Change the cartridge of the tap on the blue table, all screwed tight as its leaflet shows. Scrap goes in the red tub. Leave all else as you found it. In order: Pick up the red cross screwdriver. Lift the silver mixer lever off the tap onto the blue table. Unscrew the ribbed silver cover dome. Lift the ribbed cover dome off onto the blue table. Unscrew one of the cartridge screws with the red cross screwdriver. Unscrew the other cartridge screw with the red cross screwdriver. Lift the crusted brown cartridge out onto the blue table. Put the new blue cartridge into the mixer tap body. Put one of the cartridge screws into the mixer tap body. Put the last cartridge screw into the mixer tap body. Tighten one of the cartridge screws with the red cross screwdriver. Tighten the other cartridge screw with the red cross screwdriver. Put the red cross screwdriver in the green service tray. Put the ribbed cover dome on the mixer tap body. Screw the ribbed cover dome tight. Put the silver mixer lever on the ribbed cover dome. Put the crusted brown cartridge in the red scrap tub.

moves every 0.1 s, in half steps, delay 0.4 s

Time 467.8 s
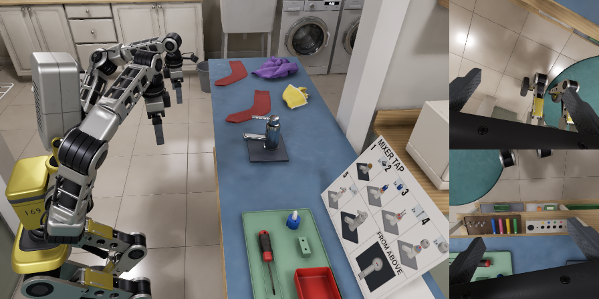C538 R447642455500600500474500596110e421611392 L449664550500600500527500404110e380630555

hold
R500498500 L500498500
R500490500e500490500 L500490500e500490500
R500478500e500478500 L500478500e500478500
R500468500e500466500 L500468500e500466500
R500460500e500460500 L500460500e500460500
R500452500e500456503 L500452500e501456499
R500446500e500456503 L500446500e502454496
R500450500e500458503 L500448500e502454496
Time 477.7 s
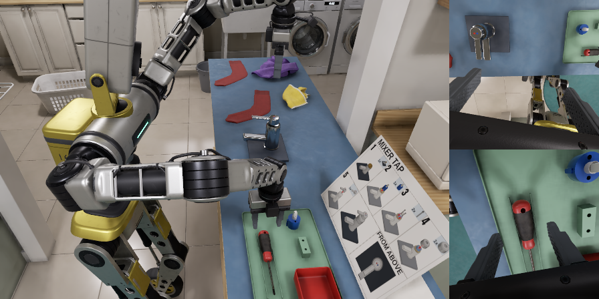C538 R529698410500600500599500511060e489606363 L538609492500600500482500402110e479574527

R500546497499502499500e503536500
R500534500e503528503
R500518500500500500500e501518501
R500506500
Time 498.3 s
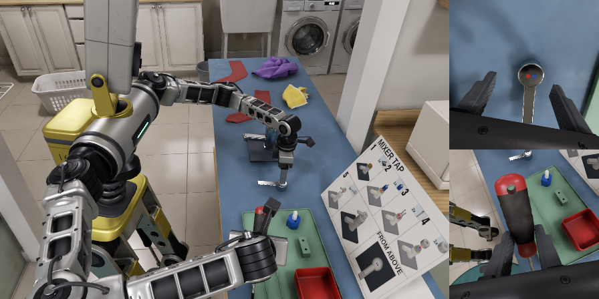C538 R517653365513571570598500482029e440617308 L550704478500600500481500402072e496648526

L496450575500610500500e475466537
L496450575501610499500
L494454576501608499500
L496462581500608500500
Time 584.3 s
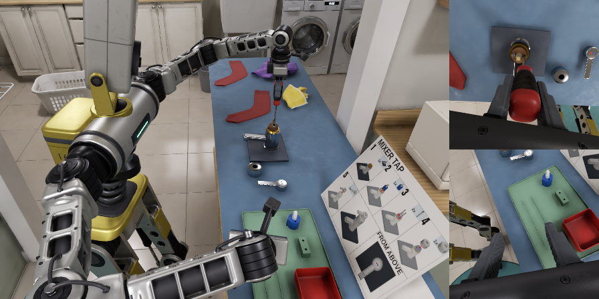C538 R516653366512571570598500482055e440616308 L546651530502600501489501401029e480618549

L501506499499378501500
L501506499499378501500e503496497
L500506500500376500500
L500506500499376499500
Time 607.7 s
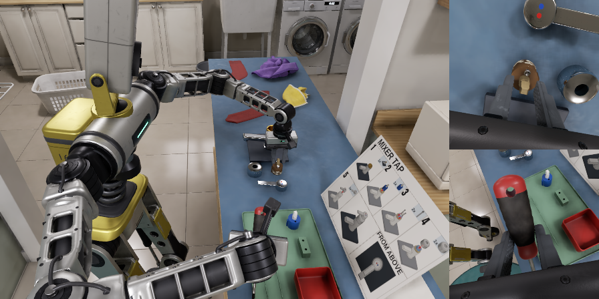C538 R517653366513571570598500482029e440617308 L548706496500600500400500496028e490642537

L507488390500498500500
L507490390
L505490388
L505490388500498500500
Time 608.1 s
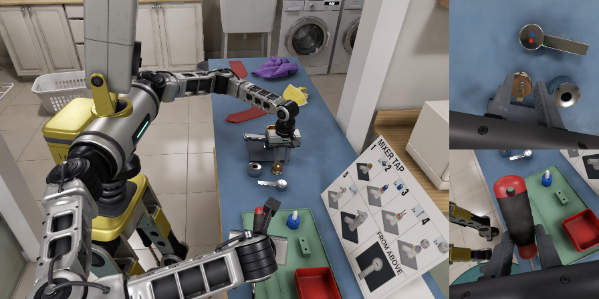C538 R517653366513571570598500482029e440617308 L549698487500600500400500496028e495640532

L507490390
L507492393e526490408
L506492398
L506492418
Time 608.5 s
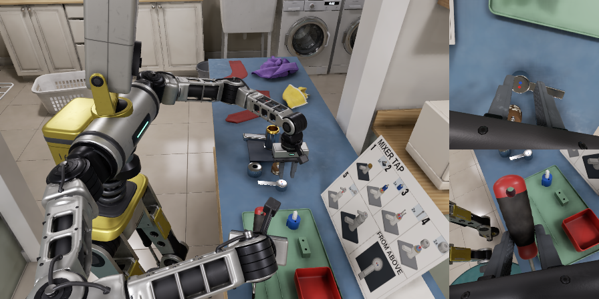C538 R517653366513571570598500482029e440617308 L551695461500600500400500495028e504642516

L502494441
L502496470
hold
hold
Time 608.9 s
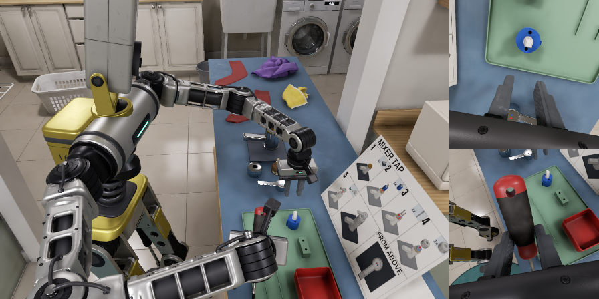C538 R517653366513571570598500482029e440617308 L552693438500600500400500494028e509640496

hold
L503520494500498500500
L507538490
L507548493
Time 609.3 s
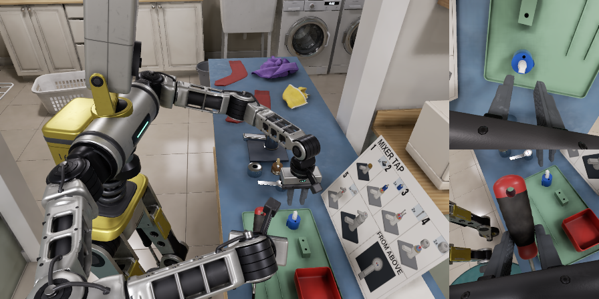C538 R517653366513571570598500482029e440617308 L553693430500600500400500494028e510640488

L503546497
L500538500
L500528500
L500516500
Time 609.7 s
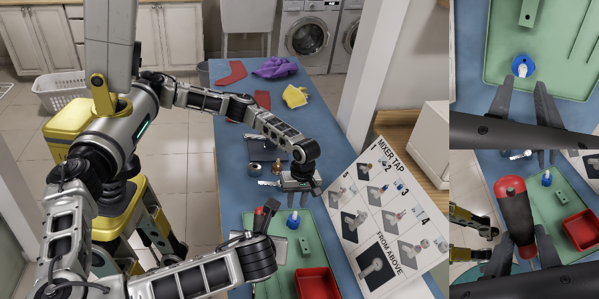C538 R517653366513571570598500482029e440617308 L553697429500600500400500493028e510641487

hold
hold
L500498500500500500472
hold
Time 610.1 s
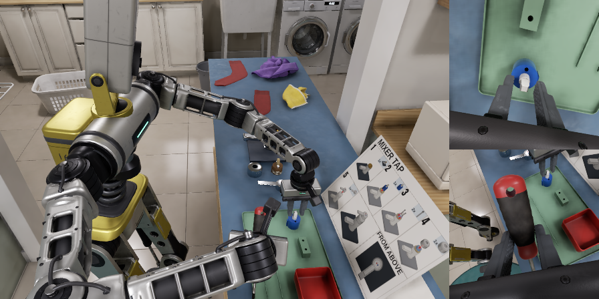C538 R517653366513571570598500482029e440617308 L554705429500600500400500493028e509645485

hold
hold
hold
hold
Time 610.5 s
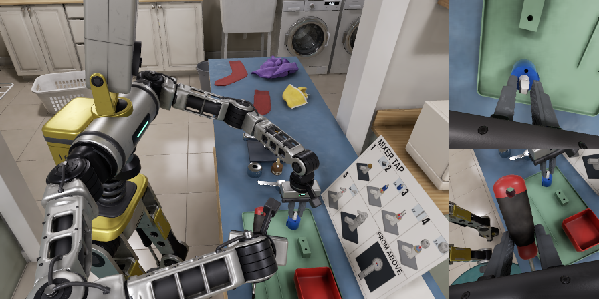C538 R517653366513571570598500482029e440617308 L554705429500600500400500493009e508645485

L500492500
L500482500
L501458504
L500440514
L497432541
L495436568e505472570
L494450588e497476585
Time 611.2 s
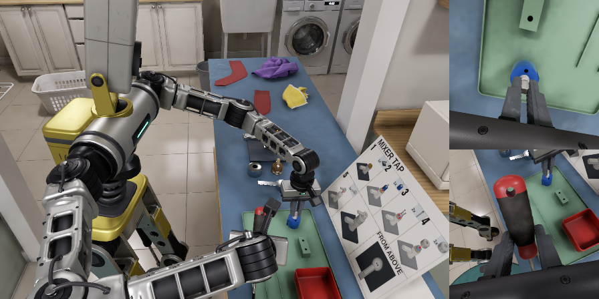C538 R517653366513571570598500482029e440617308 L554704429500600500400500493009e509644485

L494460596e488480590
L494466602
L494468602
L494468602501502501500
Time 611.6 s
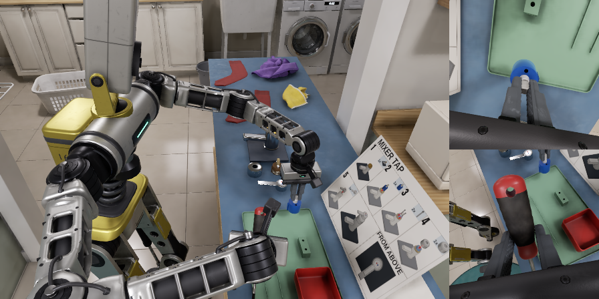C538 R517653366513571570598500482029e440617308 L553691437501600500400501493009e510639495

L492468600
L492468600500502500500
L492470600
L494468602
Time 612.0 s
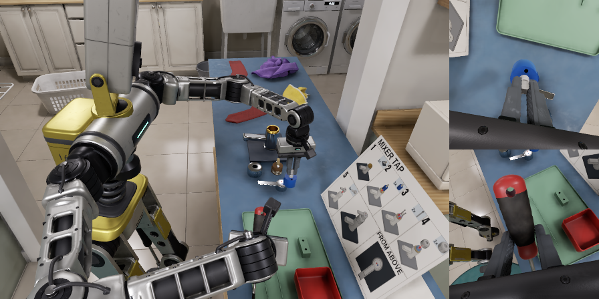C538 R517653366513571570598500482029e440617308 L552683458501600500400501493009e506636513

L494468602
L492468600
L492468600
L494468602500502500500e459478544
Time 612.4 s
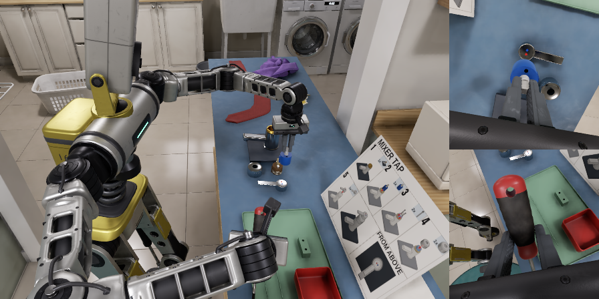C538 R517653366513571570598500482029e440617308 L550677477500600500400500495009e499633529

L494470602e462476538
L493476604
L494488602
L494516593
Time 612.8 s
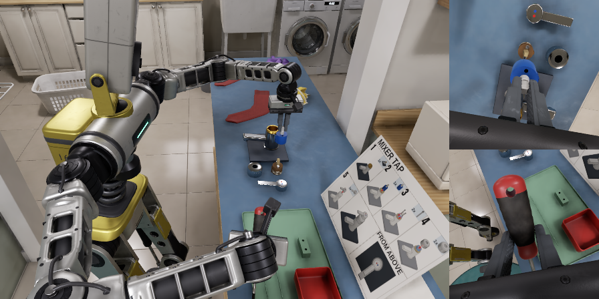C538 R517653366513571570598500482029e440617308 L549669501500600500400500495009e490630540

L494542576
L497556547
L498558518
L500544503
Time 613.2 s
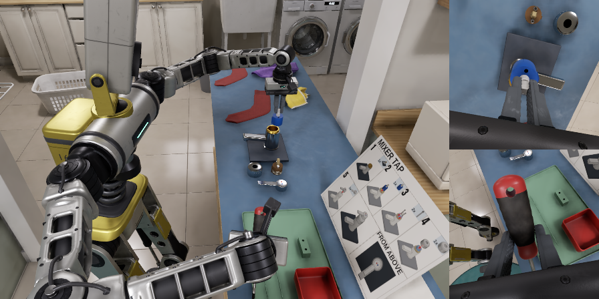C538 R517653366513571570598500482029e440617308 L547664523500600499400500496009e482626548

L500526500500502500500
L500510500
hold
hold
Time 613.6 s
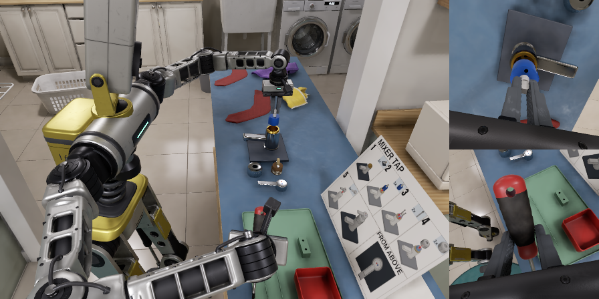C538 R517653366513571570598500482029e440617308 L546675534500600500400500496009e477628551

L500502500
L501506499
L500510500
L500512500
hold
